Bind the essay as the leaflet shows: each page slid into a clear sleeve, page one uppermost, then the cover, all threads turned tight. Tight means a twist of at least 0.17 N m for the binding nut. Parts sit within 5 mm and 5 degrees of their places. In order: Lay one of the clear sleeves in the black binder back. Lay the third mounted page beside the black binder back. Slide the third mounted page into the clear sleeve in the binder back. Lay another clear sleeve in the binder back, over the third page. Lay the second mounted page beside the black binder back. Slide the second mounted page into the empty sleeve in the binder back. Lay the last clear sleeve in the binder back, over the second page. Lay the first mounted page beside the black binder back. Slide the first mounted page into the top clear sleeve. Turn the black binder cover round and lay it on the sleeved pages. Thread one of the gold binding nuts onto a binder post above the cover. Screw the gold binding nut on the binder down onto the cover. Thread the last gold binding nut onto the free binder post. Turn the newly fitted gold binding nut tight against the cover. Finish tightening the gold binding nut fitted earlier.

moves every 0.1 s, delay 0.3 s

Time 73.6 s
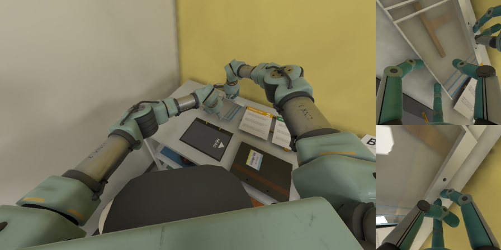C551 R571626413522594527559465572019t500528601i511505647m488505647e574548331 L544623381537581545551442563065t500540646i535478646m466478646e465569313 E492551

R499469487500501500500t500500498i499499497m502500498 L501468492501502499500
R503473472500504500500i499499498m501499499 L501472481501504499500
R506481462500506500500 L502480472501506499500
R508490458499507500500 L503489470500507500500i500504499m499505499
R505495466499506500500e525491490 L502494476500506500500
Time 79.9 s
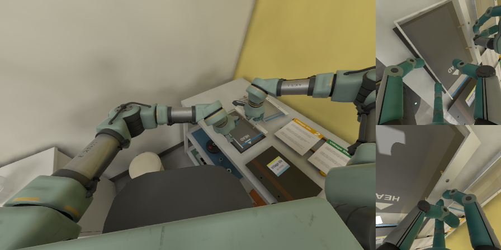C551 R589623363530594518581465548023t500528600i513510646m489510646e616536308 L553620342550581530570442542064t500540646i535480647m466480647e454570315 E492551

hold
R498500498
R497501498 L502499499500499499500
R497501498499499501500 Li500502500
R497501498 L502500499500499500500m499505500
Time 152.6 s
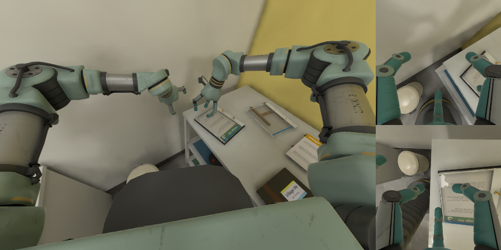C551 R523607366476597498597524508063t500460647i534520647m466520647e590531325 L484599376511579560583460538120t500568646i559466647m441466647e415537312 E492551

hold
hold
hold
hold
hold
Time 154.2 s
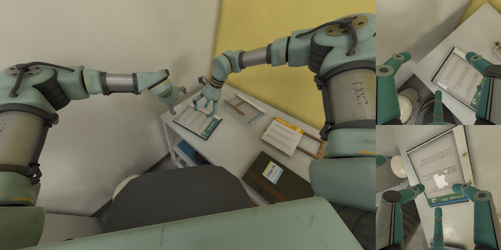C551 R523607366476597498597524508063t500460647i535520647m466520647e582520326 L484599376511579560583460538120t500568646i559466647m441466647e413537309 E492551

B503503434
B503502444
B503502455
B502501468
B501501482
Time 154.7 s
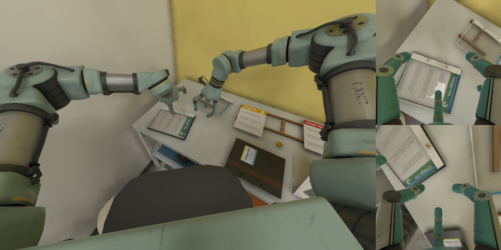C551 R523607366475597498597525508063t500460647i535520647m466520647e583520326 L484599376511579560583460538120t500568646i559466647m441466647e413537310 E492551

hold
B500500498
B500500498
B500501495
B500501493
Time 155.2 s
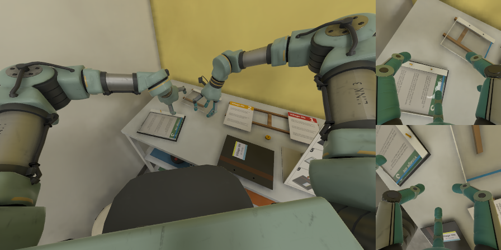C551 R523607366475597498597525508063t500460647i535520647m466520647e585520324 L484599376511579560583460538120t500568646i559466647m441466647e415537312 E492551

B501500492
B501500491
B501501489
B500501486
B501501485
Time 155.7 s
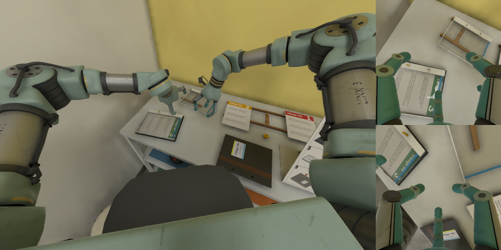C551 R523607367476597498597524508063t500460647i535520647m466520647e585520325 L484598376511579560583460538120t500568646i559466647m441466647e415537312 E492551

B501500485
B501500484
B501501483
B501501482
B501501482
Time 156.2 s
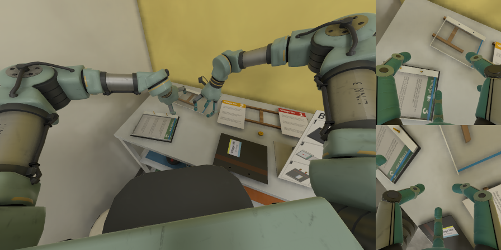C551 R523607366476597498597524508063t500460647i535520647m466520647e585520325 L484598376511579560583460538120t500568646i559466647m441466647e414537312 E492551

B501501482
B501501482
B501501481
B501501481
B501501482
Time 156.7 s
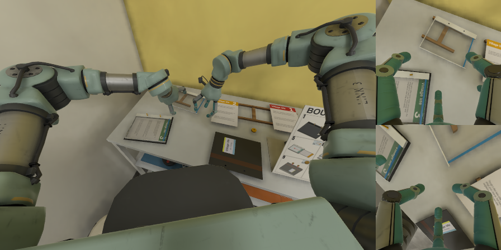C551 R523607366476597498597524508063t500460647i535520647m466520647e584520325 L484599376511579560583460538120t500568646i559466647m441466647e414537311 E492551

B501500483
B501501484
B501501485
B501501486
B501500487
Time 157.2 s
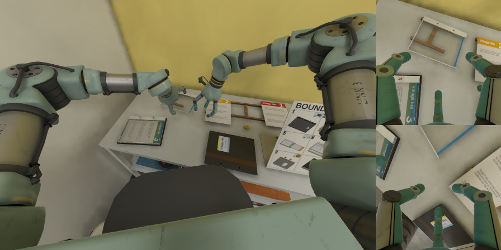C551 R523607366476597498597524508063t500460647i535520647m466520647e585520325 L484599376511579560583460538120t500568646i559466647m441466647e414537311 E492551

B500500488
B500500489
B501501491
B501501493
R499499499 B500500495
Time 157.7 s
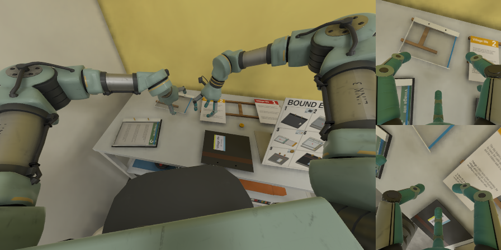C551 R523607366476597498597524508063t500460647i535520647m466520647e585520325 L484599376511579560583460538120t500568646i559466647m441466647e415537311 E492551

B500500497
hold
B500500499
hold
B500500499
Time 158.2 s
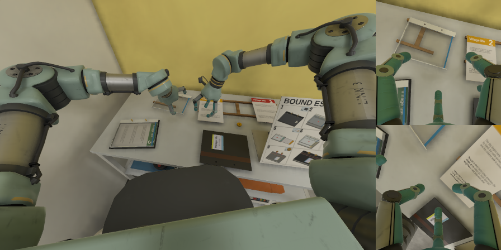C551 R523607366476597498597524508063t500460647i535520647m466520647e585520324 L484599376511579560583460538120t500568646i559466647m441466647e415537312 E492551

B500500498
B500500497
B500500497
B500500496
B501501495
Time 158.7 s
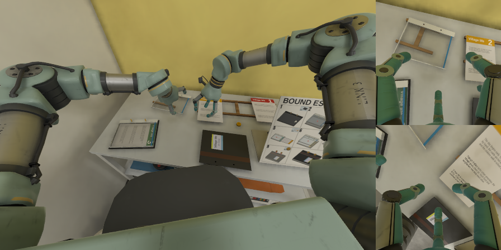C551 R523607366476597498597524508063t500460647i535520647m466520647e585520324 L484599376511579560583460538120t500568646i559466647m441466647e415537312 E492551

B501501495
B500500495
B500500494
B500500493
B501500493
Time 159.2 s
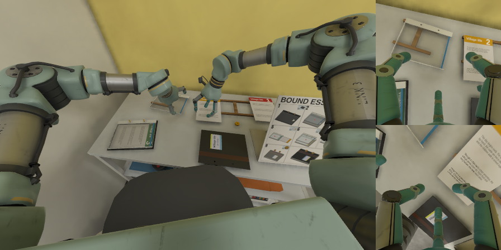C551 R523607366476597498597524508063t500460647i535520647m466520647e585520324 L484599376511579560583460538120t500568646i559466647m441466647e415537312 E492551

B500500493
B500501493
B500501492
B501500491
B501500491
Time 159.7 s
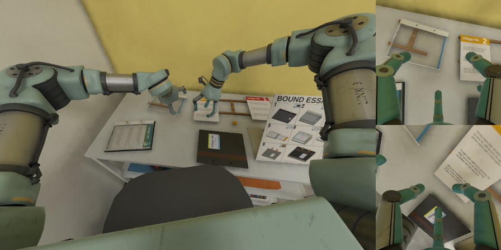C551 R523607366476597498597524508063t500460647i535520647m466520647e585520324 L484599376511579560583460538120t500568646i559466647m441466647e415537312 E492551

B501500491
B500501491
B500501491
B501501491
B501500491
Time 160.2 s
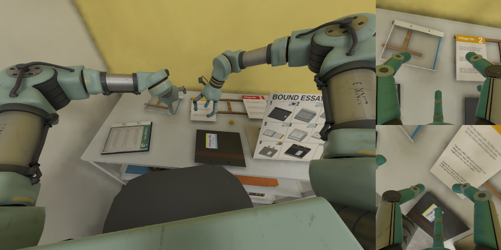C551 R523607366476597498597524508063t500460647i535520647m466520647e585520325 L484599376511579560583460538120t500568646i559466647m441466647e414537311 E492551

B501500490
B500500490
B500501491
B500501491
B501500491
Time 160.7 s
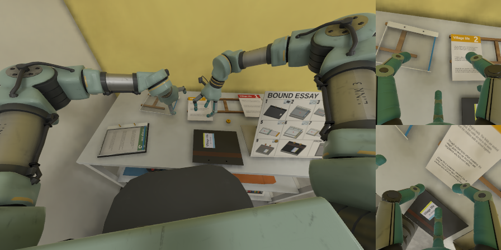C551 R523607366476597498597524508063t500460647i535520647m466520647e585520325 L484599376511579560583460538120t500568646i559466647m441466647e415537311 E492551

B501500491
B501500492
B500501491
B500501492
B500500492
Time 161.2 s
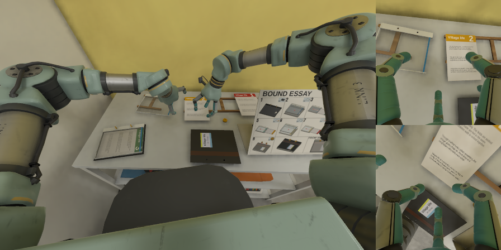C551 R523607366476597498597524508063t500460647i535520647m466520647e585520325 L484599376511579560583460538120t500568646i559466647m441466647e415537312 E492551

B501500493
B501500493
B500501494
B500500494
B500500494
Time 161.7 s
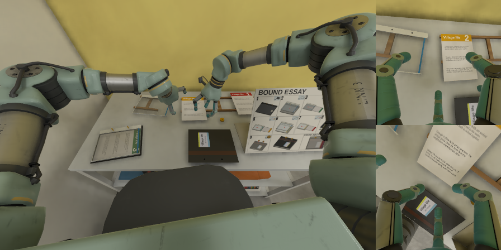C551 R523607366476597498597524508063t500460647i535520647m466520647e585520325 L484598376511579560583460538120t500568646i559466647m441466647e415537312 E492551

B501500495
B500501496
B500500496
hold
B500500498
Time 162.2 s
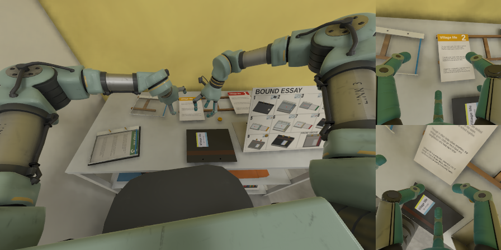C551 R523607366476597498597524508063t500460647i535520647m466520647e585520325 L484598376511579560583460538120t500568646i559466647m441466647e415537312 E492551

B500500498
hold
hold
B501501495
B501501488
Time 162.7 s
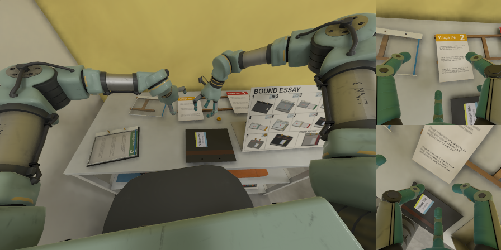C551 R523607366476597498597524508063t500460647i535520647m466520647e585520324 L484599376511579560583460538120t500568646i559466647m441466647e415537312 E492551

B501501484
B500500503
hold
hold
hold
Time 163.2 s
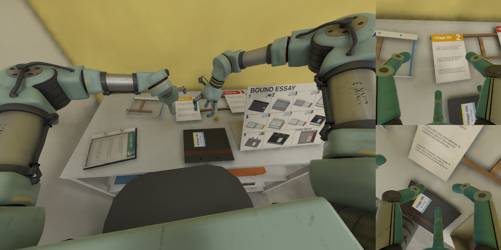C551 R523607366476597498597524508063t500460647i535520647m466520647e585520325 L484599376511579560583460538120t500568646i559466647m441466647e415537311 E492551

hold
hold
hold
hold
hold
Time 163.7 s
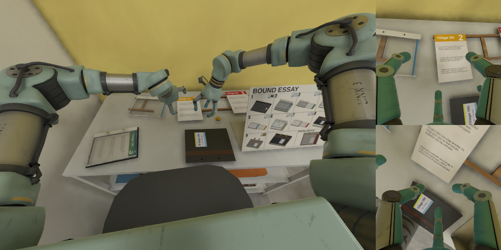C551 R523607366476597498597524508063t500460647i535520647m466520647e585520324 L484599376511579560583460538120t500568646i559466647m441466647e415537312 E492551

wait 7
B500500503
B500500507
B499500509
B499499508
R499499501 L499499501 B500500498
R500501510e494513506 L500501511
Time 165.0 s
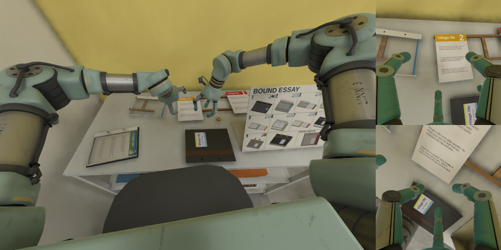C551 R523607366476597498597525508063t500460647i535520647m466520647e585520324 L484599376511579560583460538120t500568646i559466647m441466647e415537312 E492551

R500505524500501500500e490522509 L500505525
R499509539500501500500 L499510541500501500500
R499512549500502500500 L499512551
R499513553 L499512555501501499500
R499512551501502500500 L498511553501501499500
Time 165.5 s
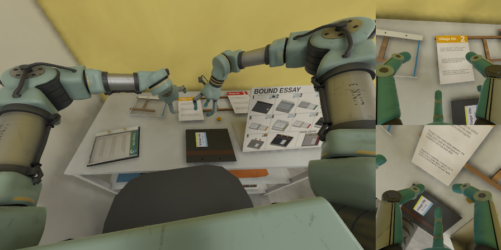C551 R523608370476597498597524508063t500460647i535520647m466520647e584522326 L484599379511579560583460538120t500568646i559466647m441466647e416538313 E492551

R499509542 L498509544
R499506531 L499507533
R499503518 L500503519
L500500508
hold
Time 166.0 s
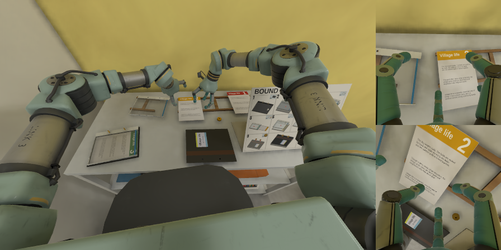C551 R523613390476597498597524505063t500460647i535520647m466520647e570535331 L484605400512579560584460537120t500568646i559466647m441466647e427546316 E492551

R500498498
hold
hold
hold
hold
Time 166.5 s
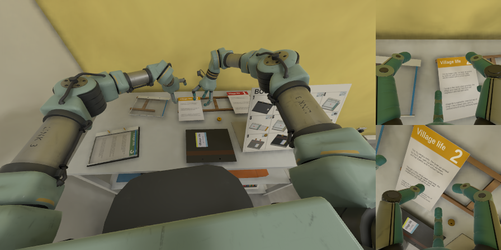C551 R523614395476597499597524505063t500460647i535520647m466520647e565539332 L484606405512579560584459536120t500568646i559466647m441466647e431548317 E492551

R500498497
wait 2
R500500497 L499500498
R500509498 L499509498
R501519498 L499519498
R500527498 L500527498
R500529498 L500528498
R500526498 L500526498
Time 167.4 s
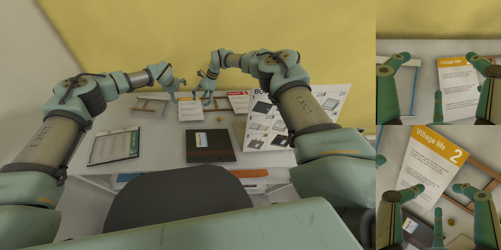C551 R523615395476597499597524505063t500460647i535520647m466520647e565539332 L484606405512579560584459536120t500568646i559466647m441466647e431548317 E492551

R501521498 L499521498
R500513498500500500500 L499513497
L500506498
R498501497 L502501498
R496499497 L503499498
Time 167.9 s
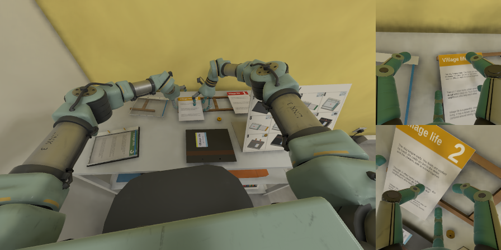C551 R523626395476597499597524505063t500460647i535520647m466520647e563547332 L484618405512579560584459536120t500568646i559466647m441466647e433556316 E492551

R495498497 L504498498
R495498497 L504498498
L503498499
hold
hold
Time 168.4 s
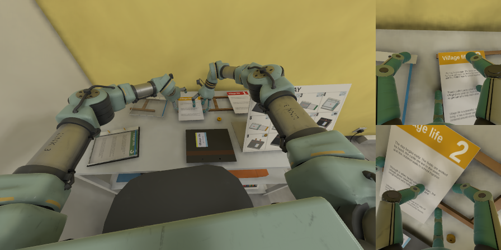C551 R522628395476597499597524505064t500460647i535520647m465520647e562549333 L485620405512579560584459536120t500568646i559466647m441466647e433557316 E492551

Lm499502500
Ri500499500m501499500
hold
Rm501498500 Lm499503500
Ri500498500
R499496497 L500496498
R499491497 L500491498m498504500
R499482496 L500482498
R499471496m501497500 L500472498500500499500
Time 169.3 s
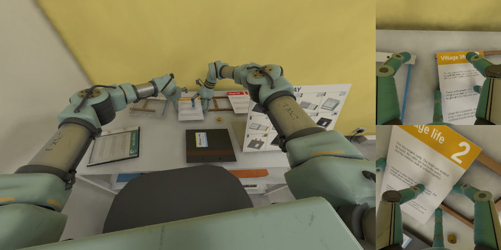C551 R522628395476597499597524505064t500460647i535521647m465521647e561549333 L486619405512579560584459536120t500568646i559466647m442465646e434557316 E492551

R497468489500504499500 L500468496499504499500
R495472479500511499500i499497500 L500472494498511499500m498504500
R492481469500518500500m500497499 L501481492498518499500
R489489462500522500500e526470493 L501490491497522500500
R487494459500524501500 L503496490497524500500m497505500
